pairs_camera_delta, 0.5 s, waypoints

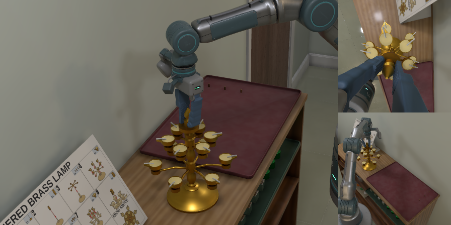R 47 18 1599, 5 86 51, -58 -39 71, 26. Base. Camera 1961, -6 -86 -51

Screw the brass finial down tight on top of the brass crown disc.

position x=-1 y=+0 z=+0 rotation rx=-0.4 ry=-2.2 rz=-1.5 grip=+15 | base forward=+0 left=+0 turn_left=+0.0
